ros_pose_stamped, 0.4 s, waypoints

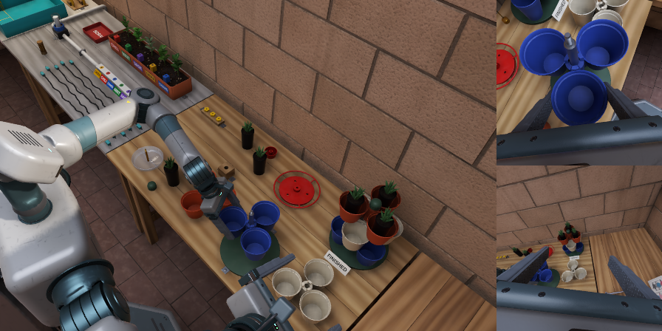R 409 -472 659, 80 18 -57, 1 -96 -29, 128. L 546 -8 156, 29 -35 -89, -77 -64 0, 99. Base. Camera 152 -647 1340, 37 53 -76, 84 -55 2
right_pose: {position: {x: 0.4092, y: -0.4723, z: 0.6590}, orientation: {x: -0.883, y: 0.059, z: -0.446, w: 0.133}}
right_gripper: {position: 0.1280}
left_pose: {position: {x: 0.5460, y: -0.0078, z: 0.1563}, orientation: {x: 0.880, y: -0.413, z: 0.212, w: 0.101}}
left_gripper: {position: 0.0989}
base: {forward: 0.0000, left: 0.0000, turn_left: 0.000}

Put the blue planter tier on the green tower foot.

right_pose: {position: {x: 0.4089, y: -0.4725, z: 0.6590}, orientation: {x: -0.883, y: 0.059, z: -0.447, w: 0.133}}
left_pose: {position: {x: 0.5454, y: -0.0078, z: 0.0694}, orientation: {x: 0.879, y: -0.413, z: 0.214, w: 0.102}}
left_gripper: {position: 0.0891}
